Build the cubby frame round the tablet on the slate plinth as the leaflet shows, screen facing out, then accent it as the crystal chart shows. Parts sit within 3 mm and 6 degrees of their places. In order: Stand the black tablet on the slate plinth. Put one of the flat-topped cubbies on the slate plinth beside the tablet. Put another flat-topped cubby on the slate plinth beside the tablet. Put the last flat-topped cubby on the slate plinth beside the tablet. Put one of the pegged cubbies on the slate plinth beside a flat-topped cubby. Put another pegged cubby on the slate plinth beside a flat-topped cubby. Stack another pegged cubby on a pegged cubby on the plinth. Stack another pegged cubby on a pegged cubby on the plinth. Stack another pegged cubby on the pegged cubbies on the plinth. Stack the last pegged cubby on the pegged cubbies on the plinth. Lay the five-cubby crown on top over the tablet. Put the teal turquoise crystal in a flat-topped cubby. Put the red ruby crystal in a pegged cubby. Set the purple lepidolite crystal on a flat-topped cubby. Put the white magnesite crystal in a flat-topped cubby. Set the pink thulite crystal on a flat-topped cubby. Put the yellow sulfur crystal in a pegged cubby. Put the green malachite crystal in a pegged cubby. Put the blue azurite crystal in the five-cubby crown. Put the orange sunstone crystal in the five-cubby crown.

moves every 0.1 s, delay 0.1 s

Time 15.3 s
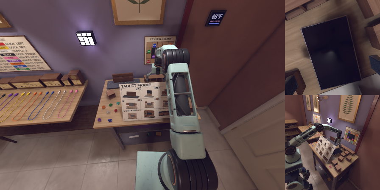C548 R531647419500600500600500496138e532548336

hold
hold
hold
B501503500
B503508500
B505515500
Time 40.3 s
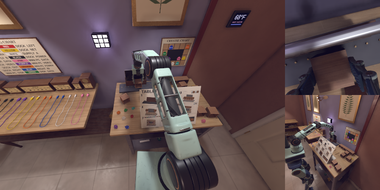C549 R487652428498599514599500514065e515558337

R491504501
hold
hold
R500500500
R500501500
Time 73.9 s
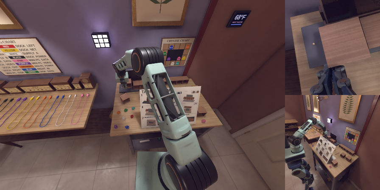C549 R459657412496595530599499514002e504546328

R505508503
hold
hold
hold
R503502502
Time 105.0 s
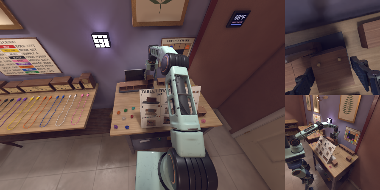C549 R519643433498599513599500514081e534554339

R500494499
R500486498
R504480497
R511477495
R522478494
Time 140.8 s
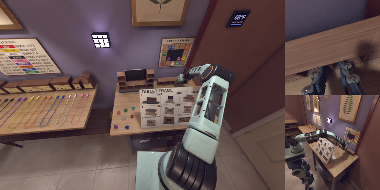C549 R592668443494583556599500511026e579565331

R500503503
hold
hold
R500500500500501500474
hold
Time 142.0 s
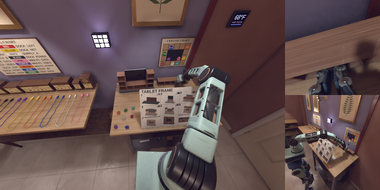C549 R591670444494583555599500511007e578567332

R503479499
R507466496
R511459493
R514451490
R514447486
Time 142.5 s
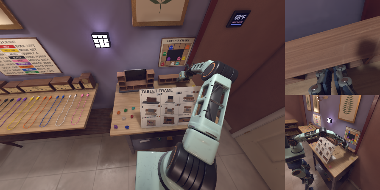C549 R594657442495583555599499511007e579558328

R510446482501499500500
R502445479
R492447477
R484450476
R475454475
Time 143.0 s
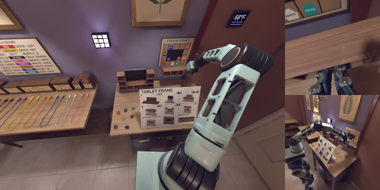C549 R596626431494582556599499511007e576532312

R468458474499499501500
R460463475
R455468476
R451472477
R448477479
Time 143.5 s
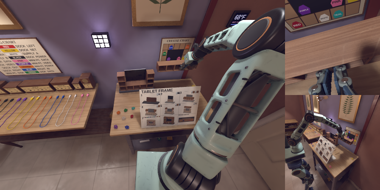C549 R577605417494583556599499512007e562514297

R445481481
R443485484
R443489486
R442493489500499501500
R442498493
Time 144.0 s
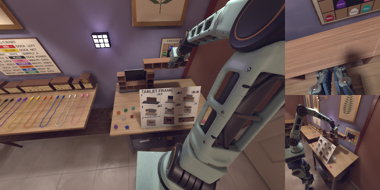C549 R547597408494583556599499512007e546506287

R441502496
R441507501500499501500
R443511506
R446517512500499501500
R450521517
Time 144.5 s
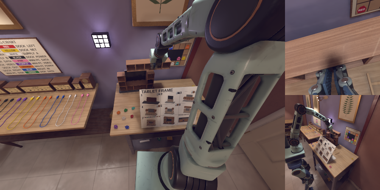C548 R515600408493583555599500513007e535508292

R458522521
R465522521e484517529
R477517517e489514522
R487511511e493510514
R495504506e498505507
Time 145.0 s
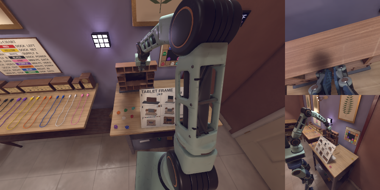C549 R496611418492583555599500514007e527515305

Re500501502
R501499500
hold
hold
hold
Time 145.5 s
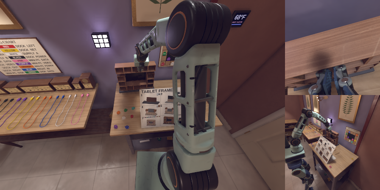C549 R495612419492583555599500514007e527515306

R499503502
R499507503
R498510504500500499500
R499509504
R499507502
R500505500
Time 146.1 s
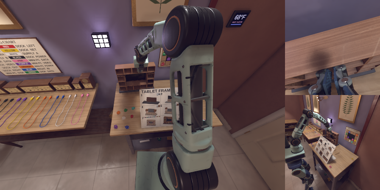C549 R495616421493583555599499514007e526518309

R500505499
R500506500
R500506500
R499504500
R500502500
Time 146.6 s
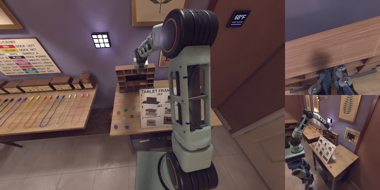C549 R495619421492583555599500514007e525518310

hold
hold
R500500500
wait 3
R500500500500500500518
hold
hold
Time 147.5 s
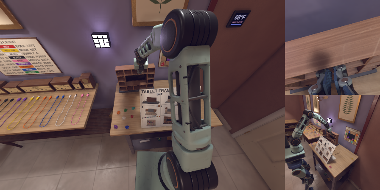C549 R495619421493583555599500514008e525518310

hold
hold
hold
R500498498
R500492494
R501484488
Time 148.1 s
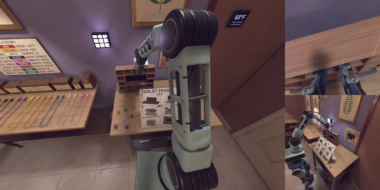C549 R495619420493583555599500514025e525517308

R501478483
R499477477500502500500
R495482469498507500500
R490492462496512500505
R484504455493518500500
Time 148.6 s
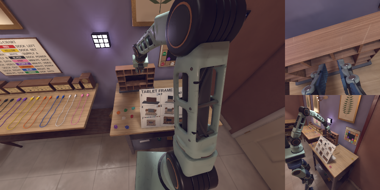C548 R493608408496584554600500507025e523510295

R481517451492523500510
R481528451491526501500
R482537452490528502505
R484542456490528503500
R484547459491528504505
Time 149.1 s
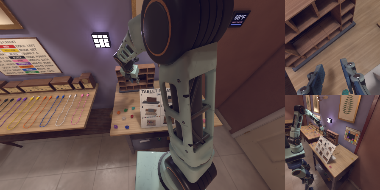C548 R484621382515591538593500462040e510511292

R486549465492528505500
R487551469493526506504
R490550475494521505500
R493542480496515504500
R495530488498509503500
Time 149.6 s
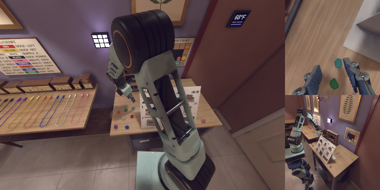C549 R478648364520596517566499425048e498521300

R497518493499504502500
R499508497
hold
R500499500500500500500
hold
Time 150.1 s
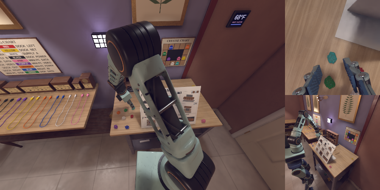C548 R477655362519597515561500421048e496523301

hold
R501507501
R501514501
R502521502
R503523502
R503523502
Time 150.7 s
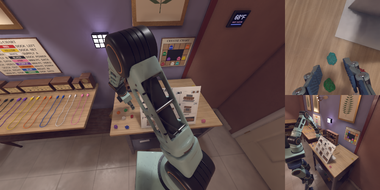C548 R477661362519597515561500421048e493527305

R502521502e496512511
R502517501
R502513501
R501508501
R501504501
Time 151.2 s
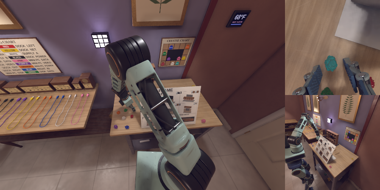C548 R479671363519597515561500421048e491532309

hold
hold
R500501501500500500461
hold
R500502500
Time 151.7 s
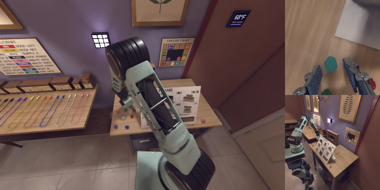C548 R478671363519597515561500421039e491532309

R500502500
hold
hold
hold
hold
R501493502
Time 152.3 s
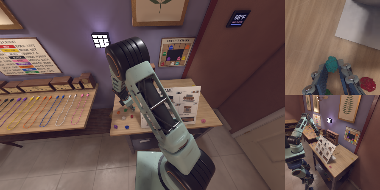C548 R479671363519597515561500421023e491532309

R502484506
R504476515500499500500
R507475525500497500500
R511480535501492498500
R514485542503485497500
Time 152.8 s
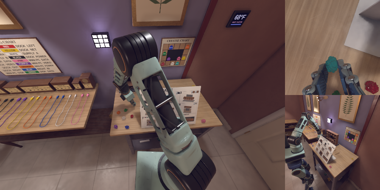C548 R482661374519597517566500425023e497529310

R516491543505478496500
R517496542506472496500
R518500538507469496500
R520502536508468497500
R522504534509468498500
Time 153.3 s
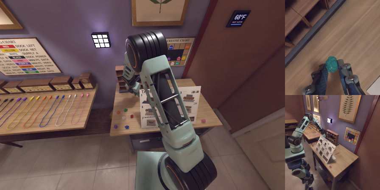C548 R491659396512593535594500467023e506529316

R524506533508469498500
R524508529507473499500
R523508525506479500500
R518506518504486500500
R512504511502493500500
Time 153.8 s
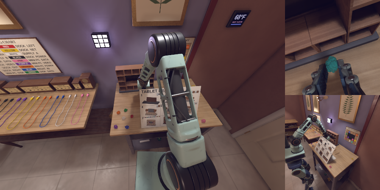C549 R503662410495588548599500511023e521532324

R507502505
hold
R500500500500500500500
hold
hold
R499500507
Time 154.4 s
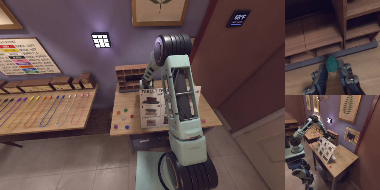C549 R504663412493587548599500514023e523533325

R498501515500499500500
R498503518
R498504516
R498504511
R499503507501500500510
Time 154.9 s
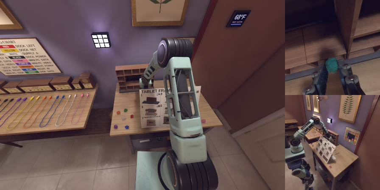C549 R503664418493588548599500514023e527538329

R500502503500500500505
hold
R500500500
R499500499
R500499494
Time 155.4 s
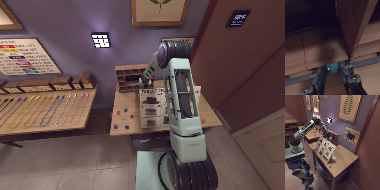C548 R503665420493588548599500514028e527539330

R502498488
R502498486
R501499489
R500500494
hold
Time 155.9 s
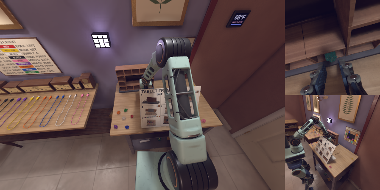C548 R504664415493587548599500514028e525536327

hold
R501500500500500500485
hold
hold
hold
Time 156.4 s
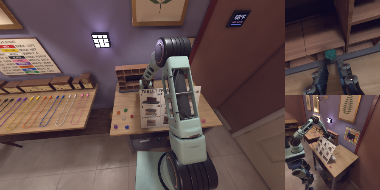C548 R504664414493588548599500514013e525536327

R500500501
R499501504
R499501507
R499501509
R499500509
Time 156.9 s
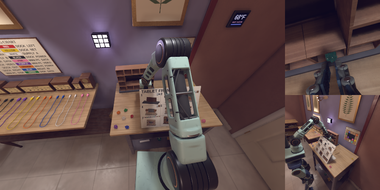C549 R504665417493588548599500514013e526537328

R499500508
R499500506
R499501503
hold
hold
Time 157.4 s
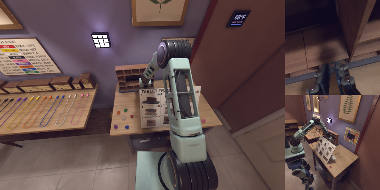C548 R503665420493588548599500514013e527539330

hold
R499499502
R499500504
R499500504e505503503
R499500503
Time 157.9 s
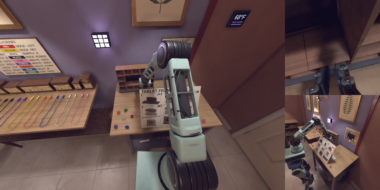C549 R503665421493588548599500514013e528540330

hold
R500500499
R502497491
R504492482500501500507
R504483478
